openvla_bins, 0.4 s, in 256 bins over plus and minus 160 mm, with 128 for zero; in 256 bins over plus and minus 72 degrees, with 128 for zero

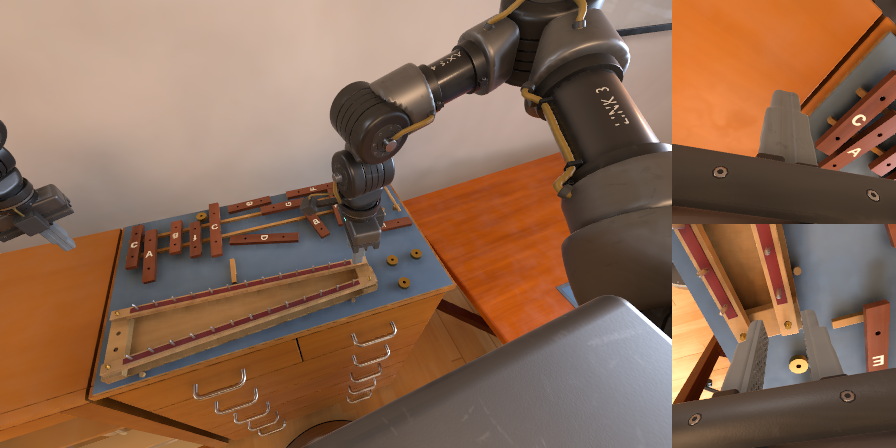R 38 54 594, -1 65 76, -25 -74 63, 29. L -559 40 607, 0 65 76, 76 -50 42, 0. Base. Camera 1522, 0 -65 -76

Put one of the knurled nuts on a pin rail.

128 128 128 128 128 128 67 128 128 128 128 128 128 0 128 128 127
